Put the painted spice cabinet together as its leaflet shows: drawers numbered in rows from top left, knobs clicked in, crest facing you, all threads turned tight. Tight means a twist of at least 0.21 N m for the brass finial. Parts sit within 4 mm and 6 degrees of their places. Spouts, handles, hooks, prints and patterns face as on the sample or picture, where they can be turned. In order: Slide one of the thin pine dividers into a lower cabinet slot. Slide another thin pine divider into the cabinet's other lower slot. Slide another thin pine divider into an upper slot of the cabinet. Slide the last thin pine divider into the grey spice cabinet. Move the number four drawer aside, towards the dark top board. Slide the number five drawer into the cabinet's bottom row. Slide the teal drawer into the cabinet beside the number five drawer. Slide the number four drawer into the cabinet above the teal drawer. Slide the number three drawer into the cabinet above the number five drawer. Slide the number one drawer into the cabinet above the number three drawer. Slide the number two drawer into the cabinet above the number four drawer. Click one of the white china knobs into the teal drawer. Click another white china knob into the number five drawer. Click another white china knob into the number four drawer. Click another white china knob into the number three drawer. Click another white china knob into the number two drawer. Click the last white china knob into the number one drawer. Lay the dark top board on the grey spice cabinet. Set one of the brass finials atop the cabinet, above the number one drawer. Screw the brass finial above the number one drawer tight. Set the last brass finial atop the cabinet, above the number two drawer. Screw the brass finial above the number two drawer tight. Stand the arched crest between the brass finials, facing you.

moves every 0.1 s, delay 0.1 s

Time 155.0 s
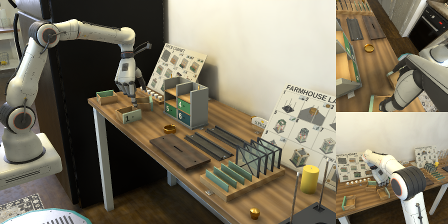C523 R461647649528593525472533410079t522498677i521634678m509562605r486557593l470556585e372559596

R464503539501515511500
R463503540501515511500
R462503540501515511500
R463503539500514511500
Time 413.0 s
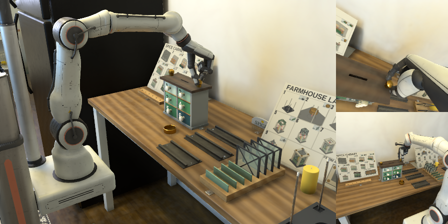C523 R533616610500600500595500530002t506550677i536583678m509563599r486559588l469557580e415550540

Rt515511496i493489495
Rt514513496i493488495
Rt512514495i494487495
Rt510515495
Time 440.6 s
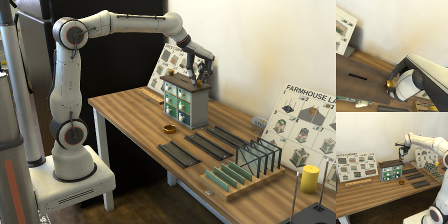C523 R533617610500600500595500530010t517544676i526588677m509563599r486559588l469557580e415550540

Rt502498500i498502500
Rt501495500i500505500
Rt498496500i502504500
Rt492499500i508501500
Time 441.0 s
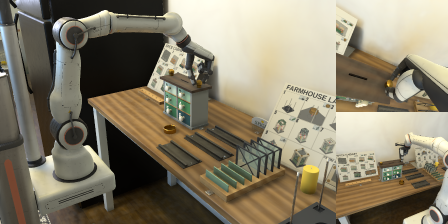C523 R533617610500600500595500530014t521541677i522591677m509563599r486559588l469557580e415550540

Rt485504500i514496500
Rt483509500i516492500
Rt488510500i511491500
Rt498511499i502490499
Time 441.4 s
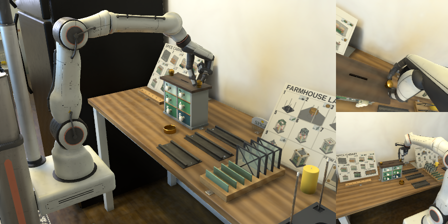C523 R533617610500600500595500530014t509542677i534590677m509563599r486559588l469557580e415550540

Rt508513499i495488497
Rt512513498i493486496
Rt512507500i494490497
Rt512507499i494491496
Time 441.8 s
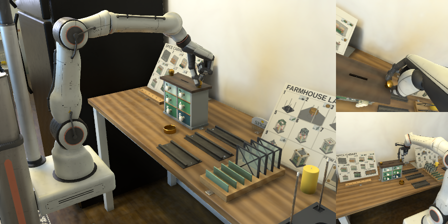C523 R533617610500600500595500530000t504553676i539580677m509563599r486559588l469557580e415550540

Rt513507498i493491495
Rt514508497i493491495
Rt515509497i493490495
Rt515511496i493489495
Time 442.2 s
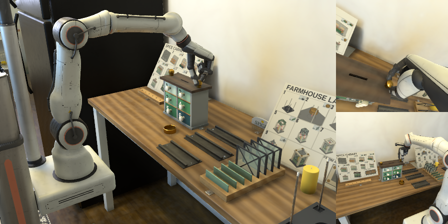C523 R533617610500600500595500530003t507549677i535584677m509563599r486559588l469557580e415550540

Rt514512496i493488495
Rt513514496i494487496
hold
Rt503499500i497501500
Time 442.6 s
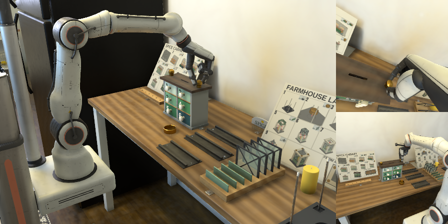C523 R533617610500600500595500530011t518544677i524588677m509563599r486559588l469557580e415550540

Rt501496500i499504500
R499499500t500495499i500504499
Rt495497499i505502499
Rt487502500i512499500
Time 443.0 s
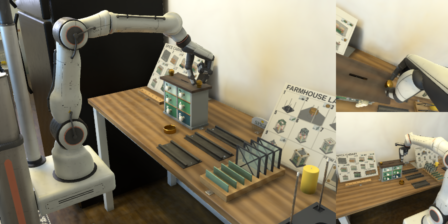C523 R533617610500600500595500530015t520541677i522591677m509563599r486559588l469557580e415550540

Rt483507500i516494500
Rt485510500i514491500
Rt495510500i506491500
Rt505512499i498489498
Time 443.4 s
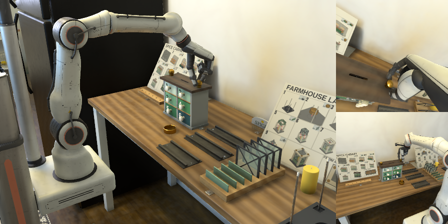C523 R533617610500600500595500530009t503545676i539587677m509563599r486559588l469557580e415550540

Rt511514498i493486496
Rt512509500i493490497
Rt512508500
Rt513508499i494491497
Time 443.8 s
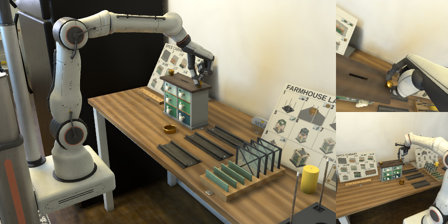C523 R533617610500600500595500530000t504552676i538581677m509563599r486559588l469557580e415550540

Rt514508498i494490496
Rt515509497i493490495
Rt515510496i492490495
Rt515511496i492489495
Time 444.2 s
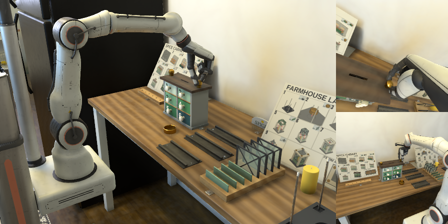C523 R533617610500600500595500530005t508548677i534584678m509563599r486559588l469557580e415550540

Rt515513496i493488495
Rt515514496
Rt510514496i498487496
Rt508508498i499493498
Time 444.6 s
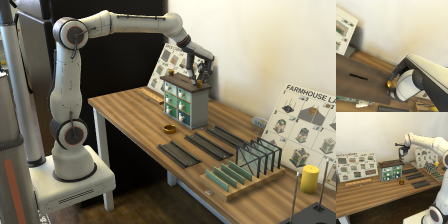C523 R533617610500600500595500530010t513544676i524587677m509563599r486559588l469557580e415550540

Rt508499500i499502500
Rt507495500i499506500
hold
hold
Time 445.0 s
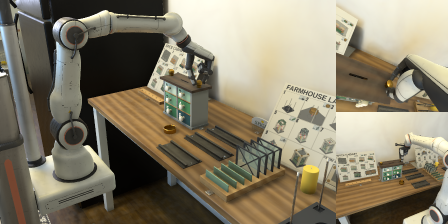C523 R533617610500600500595500530014t519542676i523591677m509563599r486559588l469557580e415550540

hold
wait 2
Rm500500503r500500503l500499502
Rt501500501i499500501
Ri499502501m500499506r500499505l501498505
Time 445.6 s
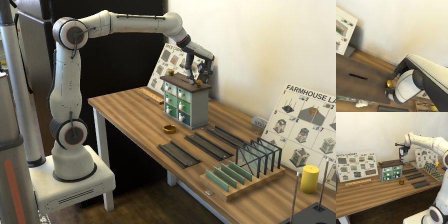C523 R533617610500600500595500530018t521539676i522594677m509563601r486559590l469557581e415550540

Rt500506500i499496500
Rt500510500i500490500r500499502
Rt500505499i500494499m499500500r500499500l500500499
Rt502515495i503485495m500500496r500500496l500501497
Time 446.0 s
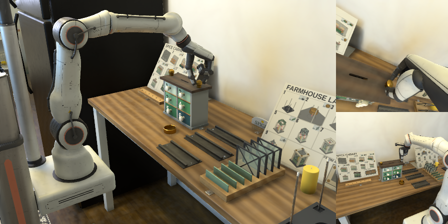C523 R533617610500600500595500530012t521543677i521590679m509562605r486557594l470555585e415550540

Rt503528489i505473489l501500496
Rt504535487i506468487m500500495r500500496l501501496
Rt503534487m500500495r500500496l501501496
Rt503535487i504468487r500500496l501501496
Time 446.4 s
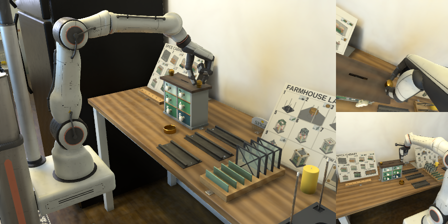C523 R533617609500600500596500529010t522545676i524588677m509562600r486557589l470556580e415550540

Rm500500496r500501496l501501497
Rm500500496r500501496l500501497
hold
Ri506468487m500500496r499501496l500501497
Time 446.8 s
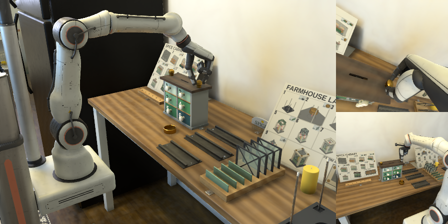C523 R533617610500600500596500530009t521545676i522588677m509563595r486558584l470558576e415550540

hold
Rm500501496r499501497l500501498
R500498500
Rm500501498r500502498l500501499
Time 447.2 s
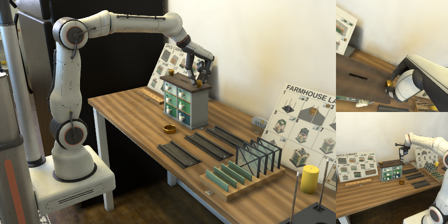C523 R533617610500600500596500529010t521545676i522588677m509563590r486559581l469559573e415550540

hold
hold
R500498500501506500500
R500498500501511500500
R500498500500513499500
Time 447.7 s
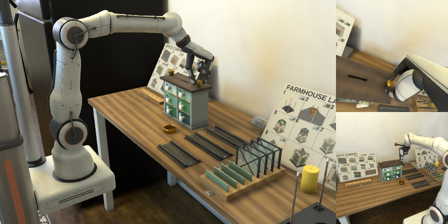C523 R533617610499600500597500524010t520545676i523588677m509564589r486560579l469560572e415550540

R500498500499514499500t507535487r499501500
R500498499500514500500
R500498499500514500500
R500498499500514500500
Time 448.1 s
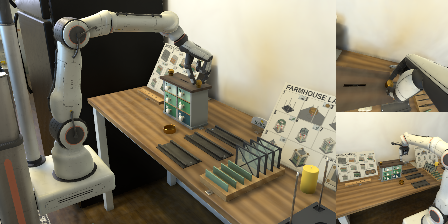C523 R533617610500600501600500506010t517545676i523588677m509564589r485561580l469560572e416550542

R500498499499514500500t513535487
R500498498499510500500
R500498498499507500500
R500498498500506500500t515535487
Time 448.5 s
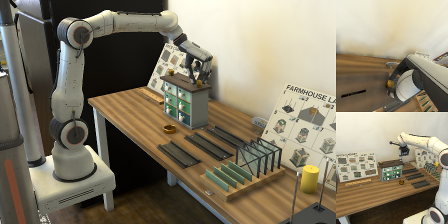C523 R533617610500600500599500487009t515545675i524588677m509564589r485561580l469560572e418550544

R500498498500505500500
R499498498500505500500t516536487
R499498498499506500500
R500498498499506500500t517536487
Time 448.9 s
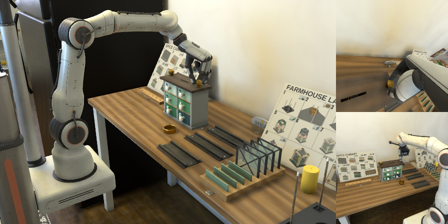C523 R533617610500600501598500480009t515545675i524588677m509564589r485561580l469560572e419551545

R500498498500505500500
R500498498500505500500t518536486
R499499499500499500500
hold
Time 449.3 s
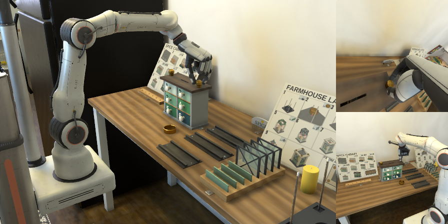C523 R533617610500600500597500475010t516545676i524587677m509564589r485561580l469560572e420551547

hold
Rt518536486i503470488
hold
Rt510519495i501484495
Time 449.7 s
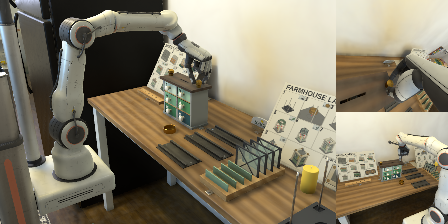C523 R533617610500600500598500478010t517545676i523588677m509564589r485561580l469560572e419551546

Rt500501500i502500500
Rt500499500i501501500
Rt500499500i501501500
Rt501498500i501501500
